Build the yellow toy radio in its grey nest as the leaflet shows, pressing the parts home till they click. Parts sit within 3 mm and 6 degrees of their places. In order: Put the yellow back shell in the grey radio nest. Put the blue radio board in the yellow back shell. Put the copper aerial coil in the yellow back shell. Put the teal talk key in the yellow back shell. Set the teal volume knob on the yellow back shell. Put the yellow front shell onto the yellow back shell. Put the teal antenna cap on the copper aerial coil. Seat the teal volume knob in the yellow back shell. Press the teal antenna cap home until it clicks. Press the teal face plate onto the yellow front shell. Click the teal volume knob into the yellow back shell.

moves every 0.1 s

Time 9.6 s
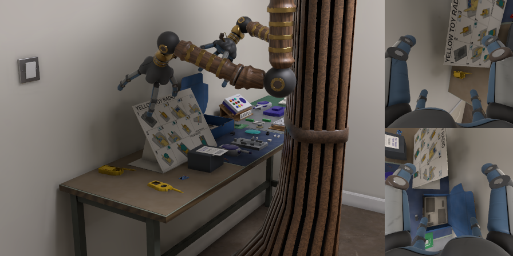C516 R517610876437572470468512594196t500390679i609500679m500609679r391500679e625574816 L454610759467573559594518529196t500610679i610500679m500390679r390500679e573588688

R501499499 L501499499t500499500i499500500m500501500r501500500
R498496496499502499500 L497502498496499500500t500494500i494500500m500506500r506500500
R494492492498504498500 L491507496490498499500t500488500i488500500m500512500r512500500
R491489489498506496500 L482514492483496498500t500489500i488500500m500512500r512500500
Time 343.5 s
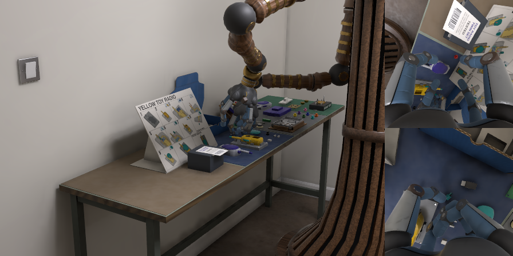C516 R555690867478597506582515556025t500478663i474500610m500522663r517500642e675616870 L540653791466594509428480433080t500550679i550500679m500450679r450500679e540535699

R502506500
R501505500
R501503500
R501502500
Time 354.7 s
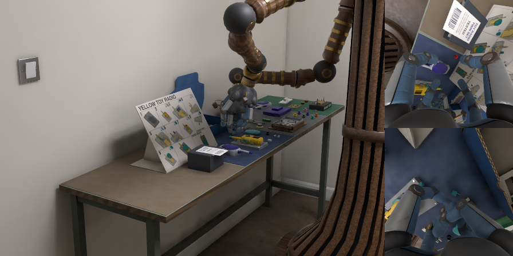C516 R549687866496600493542508590000t500477663i474500610m500494665r517500640e656613870 L540653791466594509428480433080t500550679i550500679m500450679r450500679e540535699

R498484500503474500500
R497485501503469500500r509500484
R497485501503468499500
R498485501503467499500
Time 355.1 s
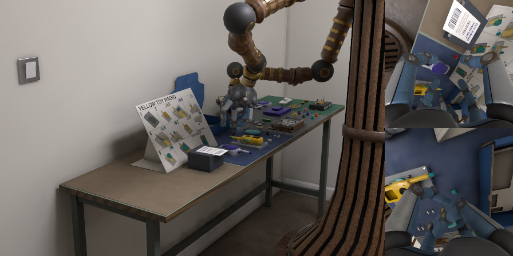C516 R547680866499600496500504600000t500477663i474500609m500494665r517500640e653612871 L540653791466594509428480433080t500550679i550500679m500450679r450500679e540535699

R498486501503467500500
R498488501503467500500
R498491501502467500500
R498494500501467500500
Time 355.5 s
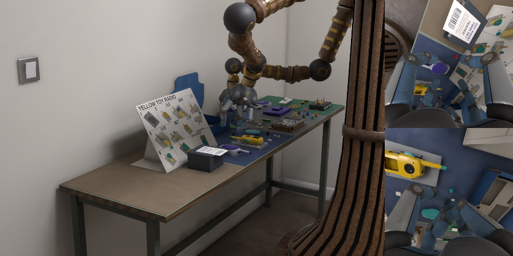C516 R546675867500600500451500587000t500477663i474500609m500494665r517500640e651611872 L540653791466594509428480433080t500550679i550500679m500450679r450500679e540535699

R499496501500467500500
R499496501500467500500
R499496501500467500500
R499496501500468500500
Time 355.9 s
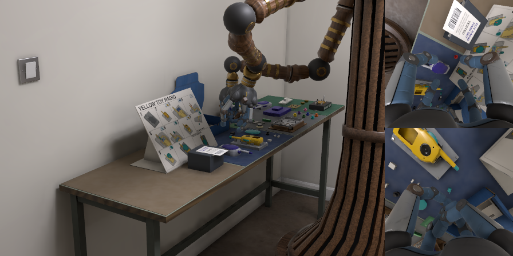C516 R545673867500600500414499552000t500477663i474500609m500494665r517500640e649611873 L540653791466594509428480433080t500550679i550500679m500450679r450500679e540535699

R499496501500469500500
R499496500500475500500
R499497501500483500500
R500498500500492500500
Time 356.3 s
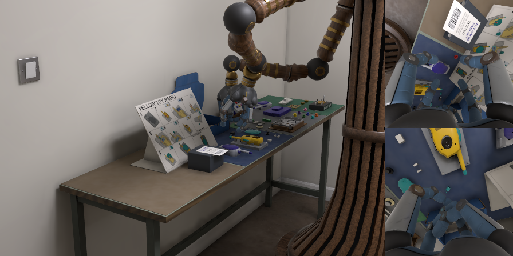C516 R544672867500600500401500516000t500477663i474500609m500494665r517500640e648610874 L540653791466594509428480433080t500550679i550500679m500450679r450500679e540535699

R501499500500498500500
hold
hold
Rt500504498i541500561m500526498r462500536
Ri619500575m500522497r384500544
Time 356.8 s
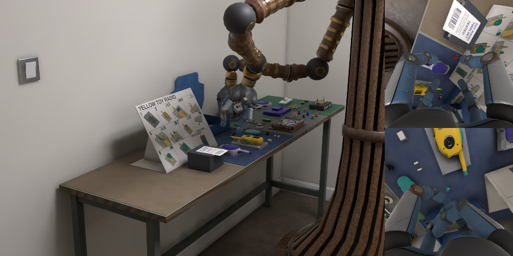C516 R544672867500600500401500514002t500478662i474500618m500500665r513499648e648610874 L540653791466594509428480433080t500550679i550500679m500450679r450500679e540535699

Rt500502500i665500546m500520498r345501513
hold
Ri567500474
Rt500499500r481500487
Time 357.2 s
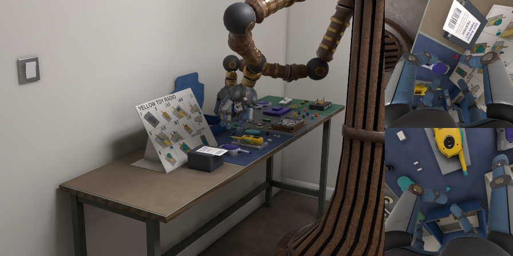C516 R544672867500600500401500515019t500481663i634500667m500519663r363500665e648610874 L540653791466594509428480433080t500550679i550500679m500450679r450500679e540535699

Ri509500492r491500493
Ri508500493
hold
hold
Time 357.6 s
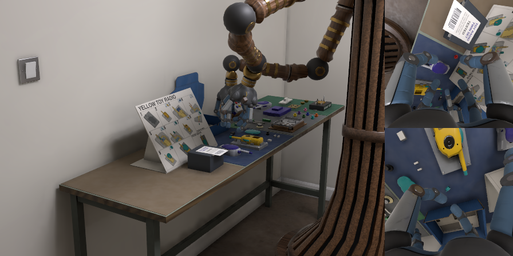C516 R544672867500600500401500515020t500480663i645500658m500520663r355500658e648610874 L540653791466594509428480433080t500550679i550500679m500450679r450500679e540535699

R502505500500500504500
R502512500501500507500
R503516500501500509500
R503516500501500510500
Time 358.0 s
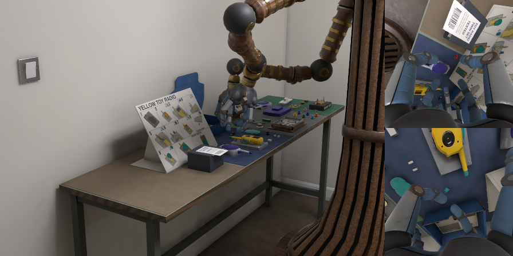C516 R544677867491600501401491515020t500480663i646500658m500520663r355500659e654612873 L540653791466594509428480433080t500550679i550500679m500450679r450500679e540535699

R503516500501500510500
R502515500501500509500
R502513500501500506500
R502512500501500503500
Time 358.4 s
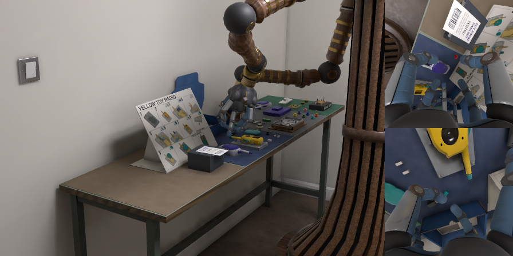C516 R544684867480598503403480514020t500480663i646500658m500520663r355500659e662614872 L540653791466594509428480433080t500550679i550500679m500450679r450500679e540535699

R501510500
R501509500500500501500
R501508501
R502507501
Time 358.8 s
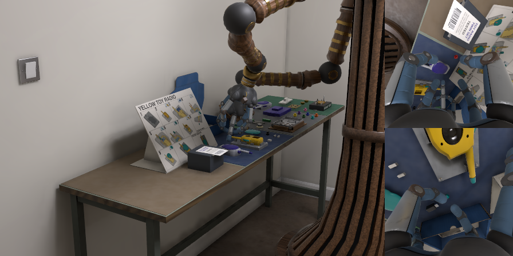C516 R544688867479598503403478514020t500480663i646500658m500520663r355500659e663615872 L540653791466594509428480433080t500550679i550500679m500450679r450500679e540535699

R502504500
hold
hold
R501502500
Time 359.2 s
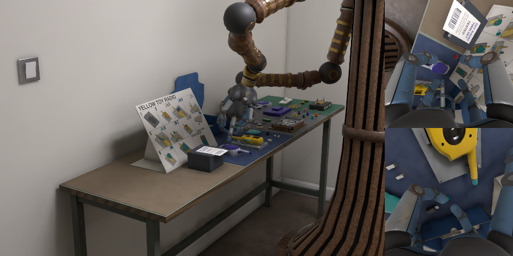C516 R544689867478598503403478514020t500480663i646500658m500520663r355500659e663615872 L540653791466594509428480433080t500550679i550500679m500450679r450500679e540535699

R501504500
R501505500
R501504501
R502503501
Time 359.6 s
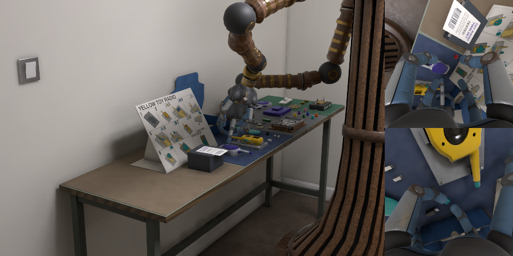C516 R544692867479598503403478514020t500480663i646500658m500520663r355500659e663614872 L540653791466594509428480433080t500550679i550500679m500450679r450500679e540535699

R502503500
hold
R501501500
hold
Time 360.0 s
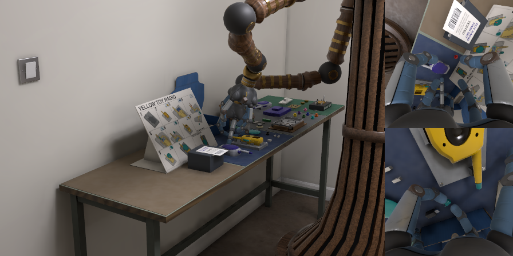C516 R544693867479598503403478514020t500480663i646500658m500520663r355500659e663614872 L540653791466594509428480433080t500550679i550500679m500450679r450500679e540535699

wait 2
Rt500505500m500495500
hold
Rt500505500m500494499
Rt500505500m500494499
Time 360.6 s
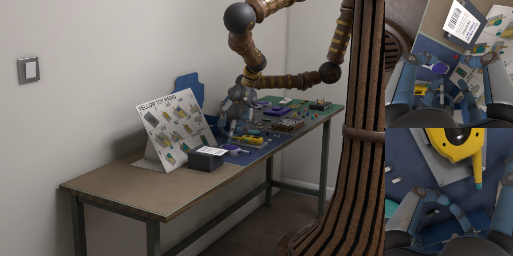C516 R544693867479598503403478514011t500485663i646500658m500515663r355500659e663614872 L540653791466594509428480433080t500550679i550500679m500450679r450500679e540535699

Rt500505500m500495500
Rt500505500m500495500
Rt500502498i500500501m500496497r499500499
Rt500505495i495500504m500490491r502500502
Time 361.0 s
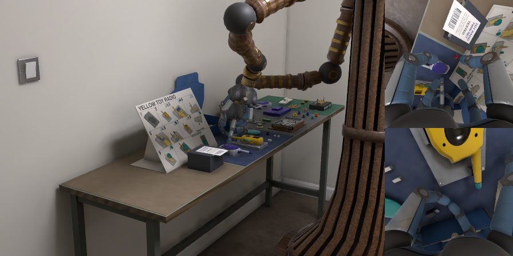C516 R544693867478598503403478514005t500488664i646500657m500513665r355500659e663614872 L540653791466594509428480433080t500550679i550500679m500450679r450500679e540535699

Rt500509492i492500506m500484486r506500505
Rt500510491i492500506m500484486r509500507
Rt500511491i492500506m500485489r509500507
Ri492500506r506500504
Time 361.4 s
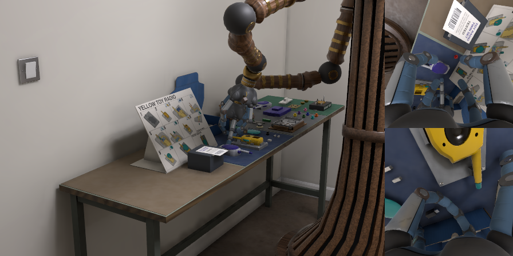C516 R544693867479598503403478514000t500491660i637500664m500506657r367500668e663615872 L540653791466594509428480433080t500550679i550500679m500450679r450500679e540535699

Rt500507495i492500505m500491494r503500502
Rt500499503i512500491m500504505r484500487
Rt500502503m500501505
Rt500503501m500500504
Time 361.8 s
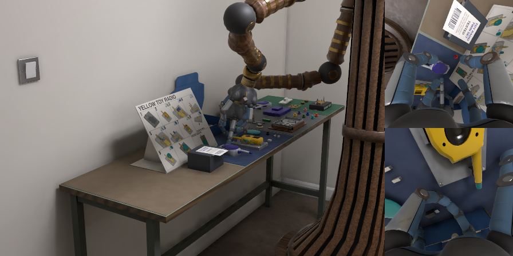C516 R544693867478598503403478514000t500490663i643500661m500507660r361500664e663614872 L540653791466594509428480433080t500550679i550500679m500450679r450500679e540535699

R501498501t500504497i501500499m500498499r494500494
R501497501t500505495i493500506m500495497r503500503
Rt500503497m500498499r505500504
Ri492500506m500499500
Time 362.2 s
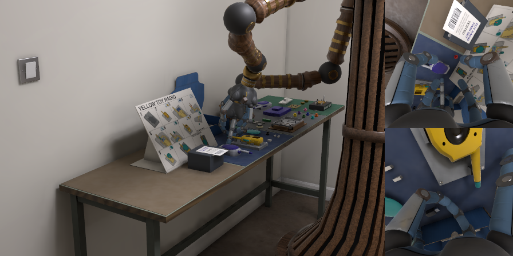C516 R544692867478598503403478514000t500491663i640500663m500507661r361500664e663615872 L540653791466594509428480433080t500550679i550500679m500450679r450500679e540535699

Rt500502498i496500503
R501497500500500497500t500500498i499500500m500502500r498500499
R501496500499500493500t500494499i506500495m500508501r495500495
R500494500498500491500t500489499i509500493m500513501r493500494
